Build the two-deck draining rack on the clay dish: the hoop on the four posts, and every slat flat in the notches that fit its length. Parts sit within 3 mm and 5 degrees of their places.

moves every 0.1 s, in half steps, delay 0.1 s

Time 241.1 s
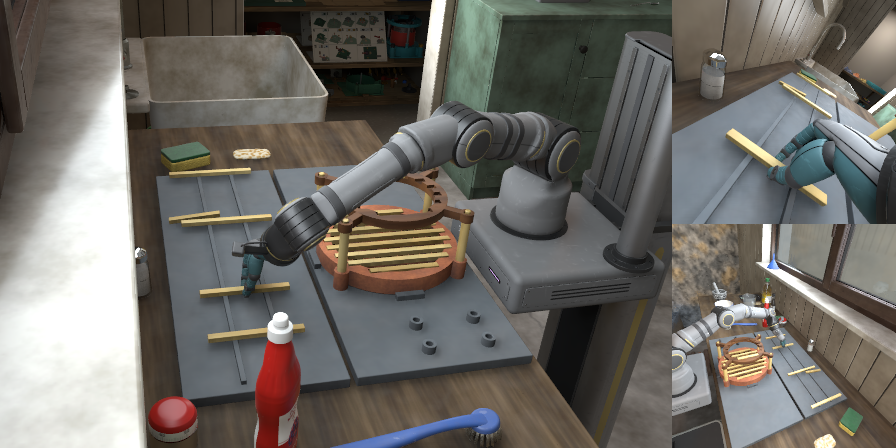C531 R476685509473596493476500597002t513529605i513550606m505537562e558621532

Rt500507498i501493498
R498494501m500500497
R498488501m500500497
R501474502
R502460503
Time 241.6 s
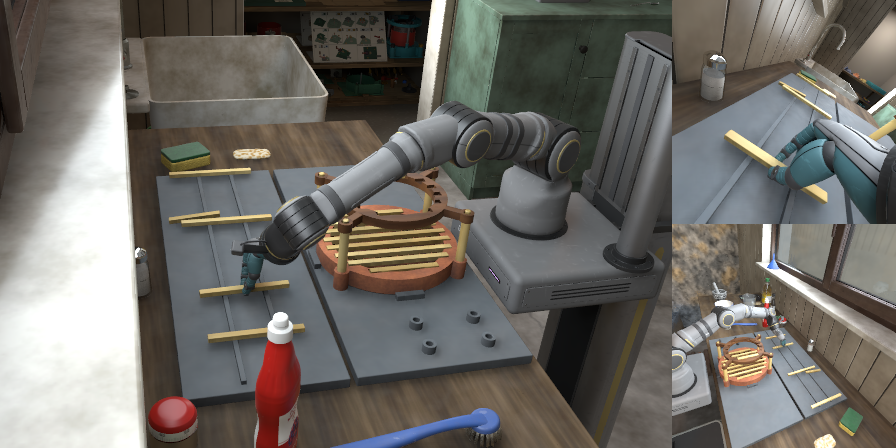C531 R476684508473596493476500597002t513529605i513550605m505537558e558621532

R508442509m500500498
R516426514503500501500
R529412524506500501500
R543406535507500500500
R555408546507500500500e549404538
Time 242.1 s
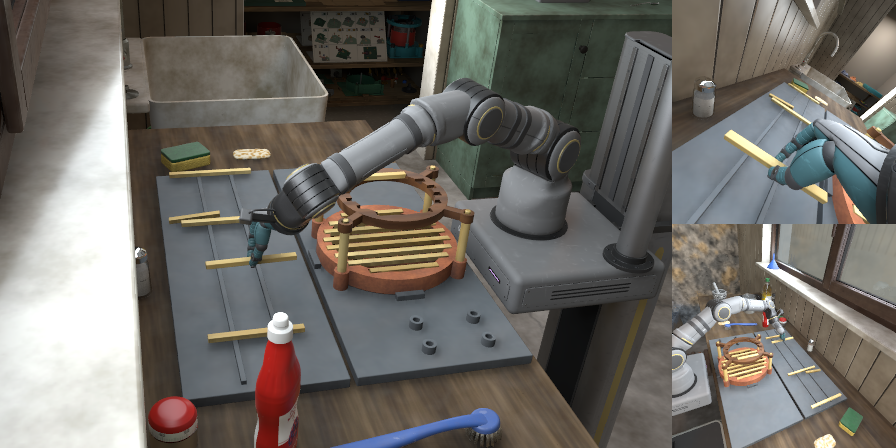C531 R479669511473596495475498597002t512529605i513550605m505537556e562612534

R563416552508500502500
R571424557508500502500
R576432561510500501500
R579440566510500501500
R582448567510502501500
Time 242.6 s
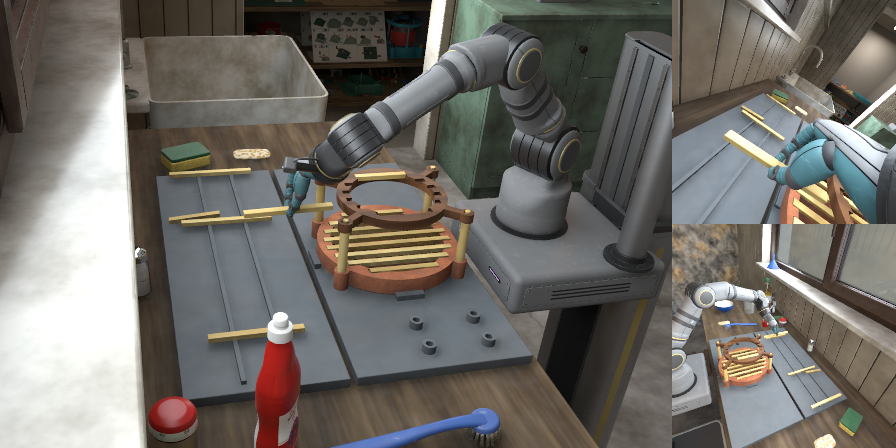C531 R494652523471596501475492597002t512529605i513550605m505537556e575592544

R586456569508502502500
R587462571508502502500
R588468573510500501500
R588476573510500501500
R589488574510502501500t502507498
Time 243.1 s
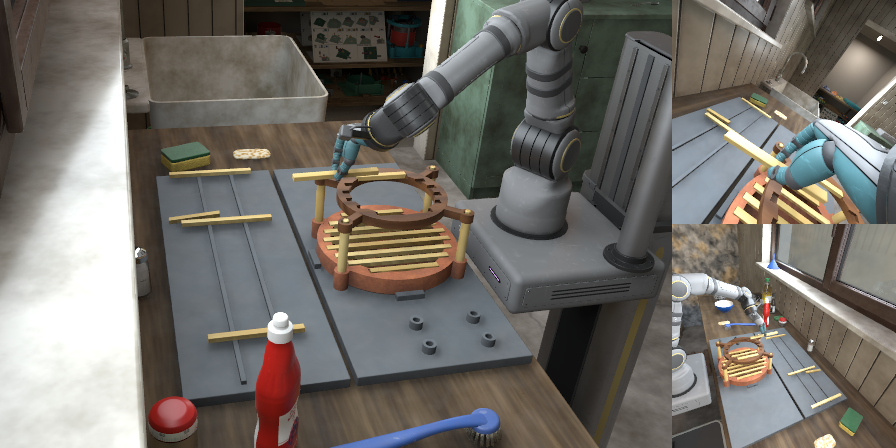C531 R513643538469595507475485596002t512529605i513550605m505537556e592579557

R588500573511502503500
R583518569511502503500
R573534561510502501500
R553544543507500500500
R531546528
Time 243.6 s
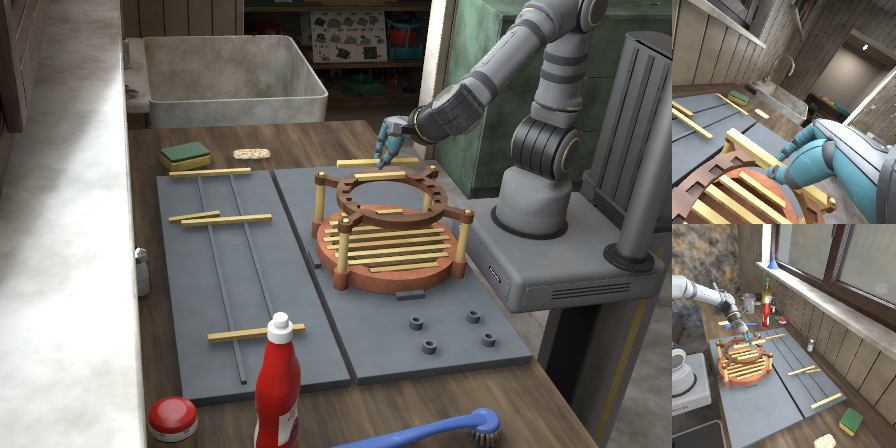C531 R531645553467593514476478595002t513529605i513550605m505537556e606576572

R515538512
R506528506502502499500
hold
R498506501
hold
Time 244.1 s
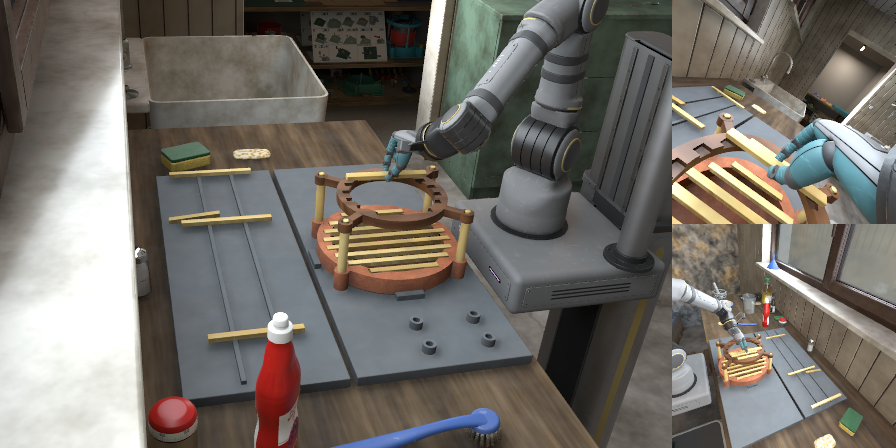C531 R534652556467593516477476594002t513529605i513550605m505537556e606576572

hold
hold
Rt500506498m499498500
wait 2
Rm500499499
hold
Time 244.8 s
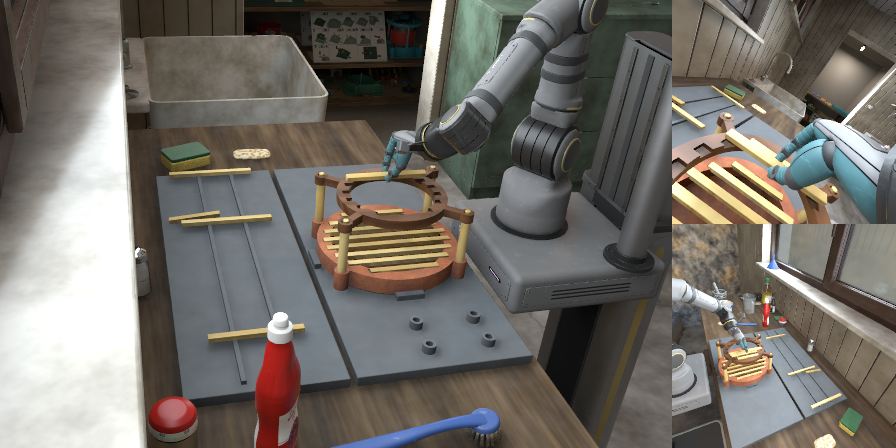C531 R534652556467593516477476594001t513529604i513549605m504535556e606576572

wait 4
R498506501
R498510501500502500500
R498512501
R498510501
R497508499
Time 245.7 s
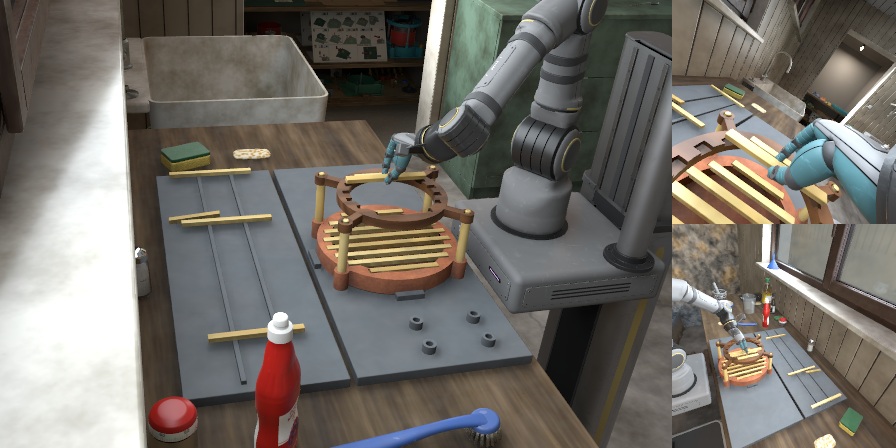C531 R534653556467593516477476594001t513529604i513549605m505535555e605576571

hold
R499502498
R499502498497500499500
R498504501492500498500
R498504504482500494500
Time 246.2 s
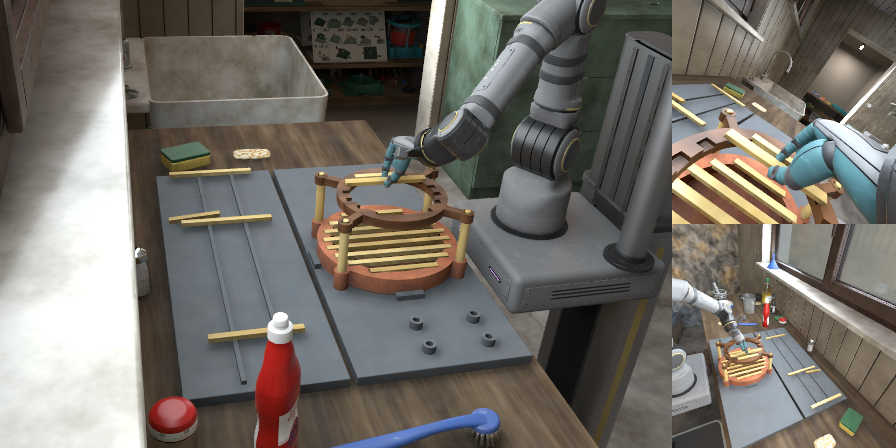C531 R534655555467593516478476594001t513529604i513549605m505535555e605576570

R498502508477500493500
R498502508474500493500
R499502506481500496500
hold
hold
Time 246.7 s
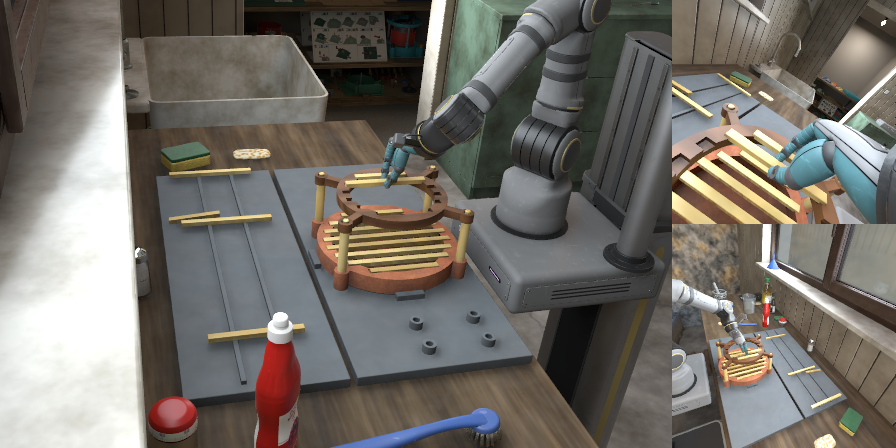C531 R534656556471596502477491597001t513529604i513549605m505535555e608576575

hold
Rt500505499i500495499m500499499
Rt500502500i500498500m500500499
Rt500499500i500501500m500500501
Rt500499500m500500501
